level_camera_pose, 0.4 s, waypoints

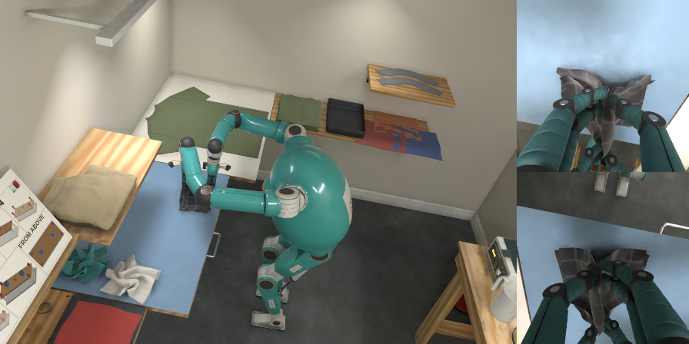R -41 1460 1598, -3 100 -1, 9 0 -100, 0, tips 0 -11 145, 12 2 145, -12 0 147. L -155 1459 1591, 1 100 0, -7 0 100, 0, tips 0 14 145, 12 -2 145, -12 0 147. Base. Camera 2351, 8 64 76, 99 -13 0
R490865650497600499509500400000t500500500i500500500m500500500 L461865648501600500493500600000t500500500i500500500m500500500 B500500500

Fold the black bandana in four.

R493855656498600499532499405000t500513494i500493496m500489494 L466855648502600500469500595000t500486494i500509496m500512494
